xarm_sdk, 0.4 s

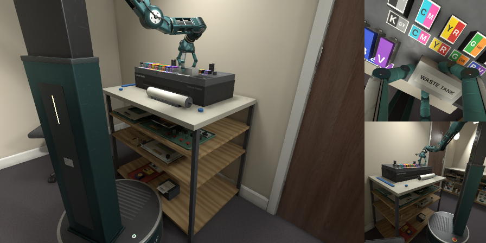R 511 -195 961, 4 9 -99, -38 -92 -10, 55, tips 0 -31 151, 33 19 151, -33 19 152. Base. Camera -582 -636 1107, 85 35 -38, 39 -92 2
arm.set_servo_cartesian([510.9, -195.3, 961.1, -174.2, -0.2, -22.6])
arm.set_gripper_position(317)
arm.move_thumb(0.0, -31.4, 150.8)
arm.move_index(32.9, 19.0, 151.4)
arm.move_middle(-33.2, 19.1, 151.7)
base.move(0.0, 0.0, 0.0)

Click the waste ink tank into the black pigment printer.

arm.set_servo_cartesian([511.4, -196.2, 950.7, -174.3, -0.3, -22.8])
arm.set_gripper_position(230)
arm.move_thumb(-1.0, -24.3, 149.0)
arm.move_index(2.0, 12.1, 139.5)
arm.move_middle(-0.2, 12.1, 138.6)
